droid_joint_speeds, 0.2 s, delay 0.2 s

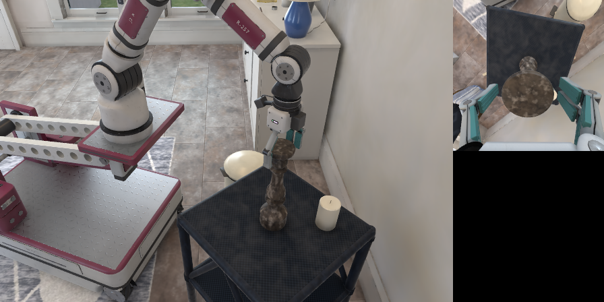R joints 10 29 3 97 -2 54 14, 888 -70 778, 0 0 -100, 35 94 0, 105. Torso joints 175. Camera 1019 -793 1365, -28 73 -62, 93 36 -1

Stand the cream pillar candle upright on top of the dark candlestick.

[-0.01, -0.10, 0.00, -0.11, 0.01, 0.21, 0.00, 0.00, 0.000]
